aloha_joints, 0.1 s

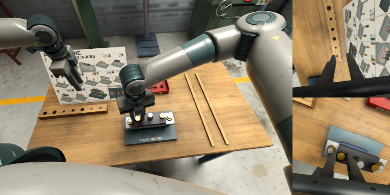R joints 91 -2 -106 118 -97 76 -89, 367 104 143, 0 0 -100, 49 -87 0, 31. L joints 106 74 -113 127 89 -81 -19, 449 401 208, 0 0 -100, 95 31 0, 34. Torso joints 858. Base. Head 12 56. Camera 125 18 690, 55 11 -83, 20 -98 0
[1.854, 1.290, -1.980, 2.220, 1.545, -1.412, -0.336, 0.26, 1.581, -0.026, -1.843, 2.056, -1.697, 1.327, -1.557, 0.25, 0.858, 0.000, 0.000, 0.000, 0.201, 0.977]

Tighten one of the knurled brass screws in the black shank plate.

[1.857, 1.290, -1.979, 2.221, 1.548, -1.414, -0.337, 0.26, 1.608, -0.035, -1.861, 2.056, -1.680, 1.296, -2.196, 0.25, 0.856, 0.000, 0.000, 0.000, 0.201, 0.977]
